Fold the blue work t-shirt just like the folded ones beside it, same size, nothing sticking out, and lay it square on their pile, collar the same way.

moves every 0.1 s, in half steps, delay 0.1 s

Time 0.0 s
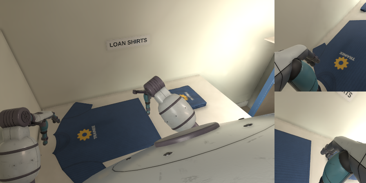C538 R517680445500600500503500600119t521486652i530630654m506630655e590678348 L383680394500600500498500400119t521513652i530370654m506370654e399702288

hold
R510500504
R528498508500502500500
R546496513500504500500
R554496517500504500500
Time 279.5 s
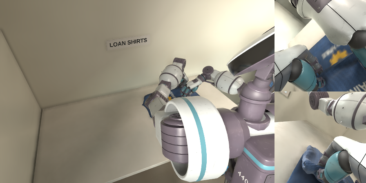C538 R598715506469594489412467467001t519550652i526570654m505572653e692663430 L586714540464593507413469462002t522451652i530429654m505430653e529664430

B507472500
B507476500
B506480501
B504484500
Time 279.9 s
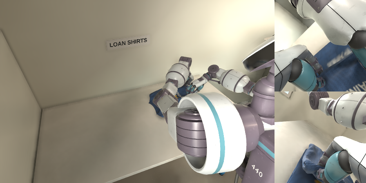C538 R609715510469594489412467467001t519550652i526570654m505572653e704663435 L597713545464593507413469461002t522451652i530429654m505430653e540664435

B503488500
B502493500
hold
hold
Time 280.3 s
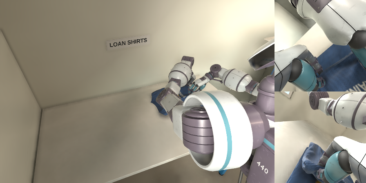C538 R613715512469594489412467467001t519550652i526570654m505572653e709663437 L601714547464593507413469461002t522451652i530429654m505430653e546664437

hold
hold
hold
hold
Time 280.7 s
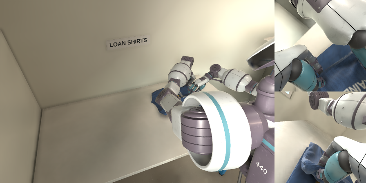C538 R613715512469594489412467467001t519550652i526570654m505572653e709663437 L600713547464593507413469461002t522451652i530429654m505430653e545664437

hold
hold
hold
R506504502 L506504502
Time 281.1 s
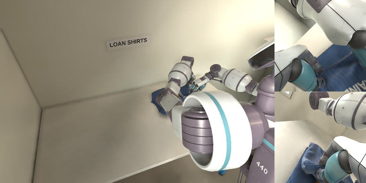C538 R613715512469594489412467467001t519550652i526570654m505572653e709663437 L601714547464593507413469461002t522451652i530429654m505430653e546664437

R512508504 L510508504500500502500e502490506
R516512506500500502500 L516512504502498502500e502486508
R518512508 L516512506502498502500e504486508
R518512508500500502500 L520512506502500502500e512486508
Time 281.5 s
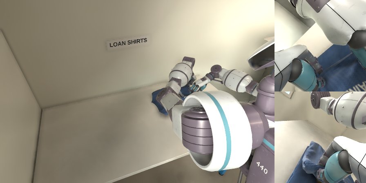C538 R615717513468594489412466467001t519550652i526570654m505572653e709664437 L603715547463592507414468460002t522451652i530429654m505430653e546662438

R520516506 L520516506502498502500e514488508
R524514508 L524514508502498502500e514482510
R526512510500498502500 L524512510502498504500e514476514
R528514512 L524514508e516474514
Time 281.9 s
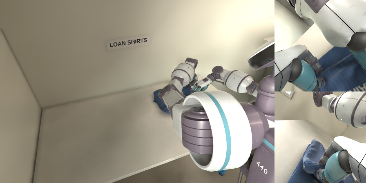C538 R620719514467594489412465466001t519550652i526570654m505572653e709664436 L607718549461592508415467459002t522452652i530429654m505430653e549659440

R528514512 L526514508502500502500e518474512
R528510512500500500500 L526508510e520472512
R526510510 L526510508e524474512
R526510508 L524512508500498502500e528478510
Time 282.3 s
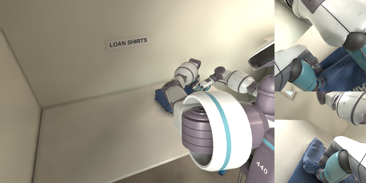C538 R626722517466593488413464466001t519550652i526570654m505572653e709664437 L613721551459591509416466458002t522452652i530429654m505430653e553653443

R526508508500500502500 L526508508e530480508
R524506508 L524506508e530482504
R522506508 L520506508502500500500e528484502
R518504508 L518504506e526484502
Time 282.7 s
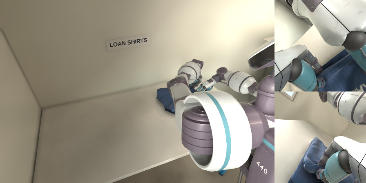C538 R631724518465593488414463466001t519550652i526570654m505572653e709664436 L618723553458590508416465458002t522452652i530429654m505430653e560648445

R516506506 L514504506e522486502
L510504502
R504502502
hold
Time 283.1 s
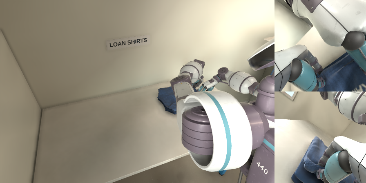C538 R634725519465593488414463466001t519550652i526570654m505572653e709664437 L620723553458590509417465457002t522452652i530429654m505430653e565645445

hold
hold
hold
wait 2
R504500502 L504502502
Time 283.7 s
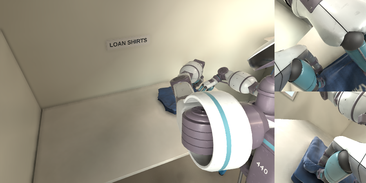C538 R634724519465593488413463466001t519550652i526570654m505572653e709663437 L620723553458590509416465458002t522452652i530429654m505430653e565646445

R508502504498500500500 L508502504
R512502506 L512502506e522482504
R512502504 L514502506500502502500e524480504
R512500504 L512500506e524484502
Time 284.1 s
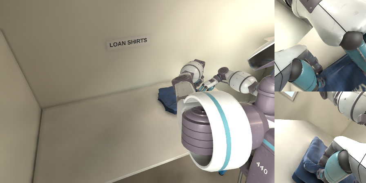C538 R635724520465593487414463466001t519550652i526570654m505572653e709663437 L622724554458590509417465458002t522452652i530429654m505430653e567644445

R510502504500502502500m501489496 L510502502i499522491e520490500
R506500504t505524490i503482493m501492497 L506498504t503475490i499517494m501507497e516490500
R506500502500500500500t503508498i503493498m501497500 L506500504t501492497i500506498m501502499e514494500
R506500502t502492501i503504500m500504501 L504502504t500507501i500496501m501494501
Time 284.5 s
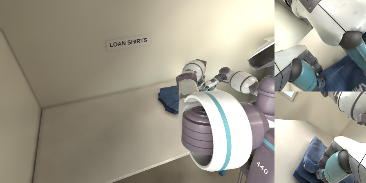C538 R637724520464592488414462467001t520550652i527570654m506572654e709663437 L624723555457590509416464458002t522452652i529429654m505430653e572641445

R506500504t501494501i501502500m500501501 L506500504t500505501i500498501m500498501
R504498504t501491500i501506500m500504500 L506496504t500508501i500495501m500495501
R504498502t500495501i500503501m500501500 L506498502i500498500m500498500
R504498500t500494500i500505500m500505499 L504498502t500507500i500496500m500495500
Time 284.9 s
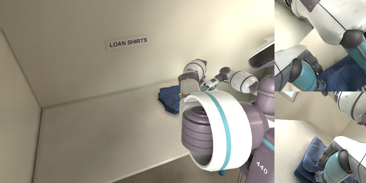C538 R638724521464593488414462466011t522542653i530573654m506574655e709663437 L625723555457590509416464458012t522458653i530426655m506426655e575640445

R506498502t500499500i500502500m500503500 L504500502t500501500i500500499m500500499
Rt500497500i500504500m500505500 L504500502t500502500i500497500m500497500
R504500502t500499500i500502500m500501500 L506500500t500499500m500499500
R506500502t500496500i500505500m500503500 L506498502t500504500i500494500m500495500
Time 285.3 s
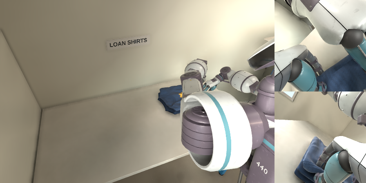C538 R639724521464593488414462466020t521538653i530578654m506579654e709662437 L626723556457590509416464458019t521463653i530424654m506423654e578639445

R506498502t500498500i500501500m500501500 L506498502t500501500i500498500m500499500
R506498502t500496500i500504500m500504500 L506498502t500504500i500496500m500496500
Rt500498500i500501500m500501500 L504500502t500501500i500499500m500499500
R504500502t500495500i500505500m500504500 L506500502t500505500i500496500m500495500
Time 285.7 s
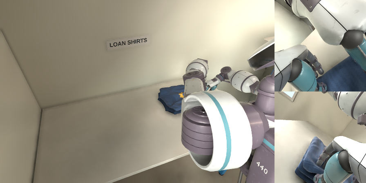C538 R640724521464593488414462467026t521535653i530581655m506582654e709662438 L627723556457590509416464458025t521465653i530419655m506420654e582638444

R504498502t500493500i500507500m500506500 L504498502t500507500i500493500m500493500
R504486502t500490500i500510500m500510500 L504486502t500510500i500490500m500490500
R504476500 L504476502t500508500i500492500m500492500
R504470500 L502472502i500495500m500495500
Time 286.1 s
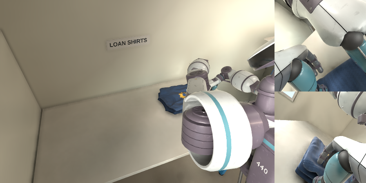C538 R641723522464593487414462467041t521527653i530589655m506589654e710662438 L628721556457590509416464458040t521472653i530412655m506412654e584636444

R504472500 L504472500
R506472502 L504472502
R504472502 L504472502
R504472502 L504472500
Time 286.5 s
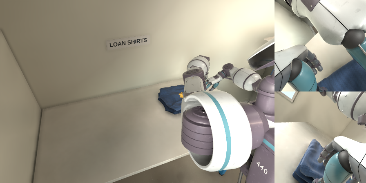C538 R642716522465593488414462466049t521523653i530593655m506593655e712660437 L629715557457590509416464458049t521477653i530407655m506407654e580635445

R504474502e510486504 L504474500
R502484502 L502484502
R502494500 L500494502
hold
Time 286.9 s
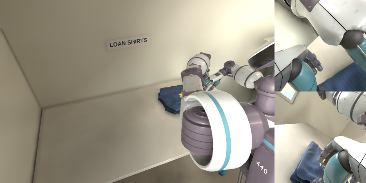C538 R643711522464593488414462466049t521523653i530593655m506593655e714657438 L630710557457590509416465458049t521477653i530407655m506407654e578633447

hold
hold
hold
R502484498500502498500 L494488496500498498500
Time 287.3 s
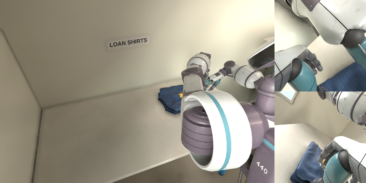C538 R643711522464593488414462467049t521523653i530593655m506593655e714657438 L630710557457590509416464458049t521477653i530407655m506407654e579633447

R506468496500504494500t500499500i500501500m500501500 L488476494500498496500t500501500e434496513
R508458496502504492500t500498500i500502500m500502500 L480470492502498494500t500502500i500498500m500498500e420492515
R506456494502504492500t500499500i500501500m500501500 L480468490502500492500t500501500i500499500m500499500e422490513
R506458492500504492500t500497500i500503500m500502500 L480470488500500490500t500503500i500497500m500497500e424492509
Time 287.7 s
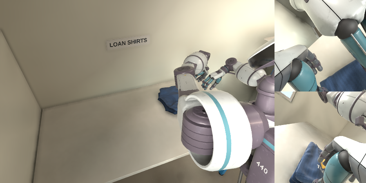C538 R644704522468594489411467468052t521522653i530594655m506594655e718655437 L627705556460591510416467457051t521478653i530406655m506406654e567632449

R508460492500504492500t500498500i500501500m500501500 L480468488500498490500t500502500i500499500m500499500e428488509
R506462494500508494500t500496500i500503500m500503500 L476466488500498490500t500504500i500497500m500497500e428488505
R502466492500512494500t500499500i500501500m500501500 L474464486500498490500t500501500i500499500m500499500
R500472488498514494500t501496500i500504500m500504500 L470468484500498490500t500504500i500496500m500496500
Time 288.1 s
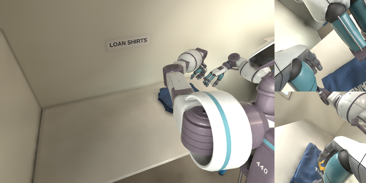C538 R646696520474596491408472473057t521519653i530596655m506597655e723651435 L623697554466593511414474456056t521480653i530404655m506404655e551630451

R498472486498518494500t501499500i500501500m500501500 L468470484500496490500t501501500i500499500m500499500
R498472486498522494500t500496500i500504500m500504500 L466470485500492490500t501504500i500496500m500496500
R498474484498522494500t500497500 L464472481500488492500
R498476480498522496500 L458472479500488492500t500503500
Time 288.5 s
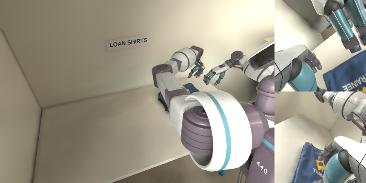C538 R645690518478597493404477487062t521517653i530599655m506600655e730648431 L616691550472595510415480452062t522483653i530401655m506400655e536630450

R500476478498524496500 L454472479502488492500e426494487
R498476476498524494500 L450472475502486492500e424492483
R496476476498524494500 L450470473500486492500e426494481
R496478474498526494500 L446472471500486490500e426498477
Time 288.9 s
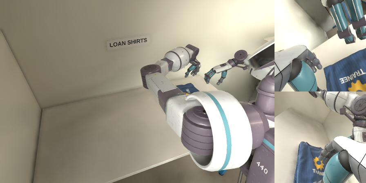C538 R645685513482598495402482505066t521515653i530601655m506601655e738645425 L606685545476597510419486443066t521485653i530399655m506399655e520629447

R498482474498526494500 L444476469500484490500
R498480476498526494500 L442474469500484492500
R496484474498526492500e530472478 L441478465500486492500
R496486474498528492500 L443484463500484492500
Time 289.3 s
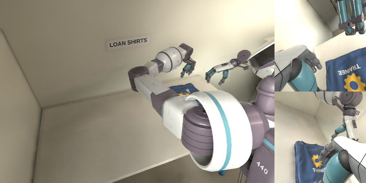C538 R645681508486599496404488525066t521515653i530601655m506601655e745640419 L594679538482598508425492434066t521485653i530399655m506399655e503629441

R496486474498528494500 L443484463500484490500
R496490474498528494500 L445488463500484490500
R496492476498528494500 L447492461500484492500e435502459
R494492478498528496500 L451496459500482494500e441498461
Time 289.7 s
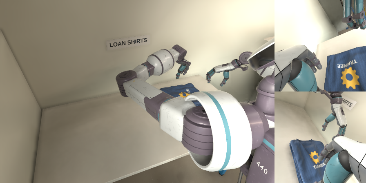C538 R644678503491600497410493542066t521515653i530601655m506601655e750635414 L584676531488599508432497427066t521485653i530399655m506399655e488631432

R494490478500528498500 L453498459500480496500
R492492478500528498500 L455500457498478496500
R490494478500528498500 L457500455498478496500
R490494478500528498500 L457500455498478496500
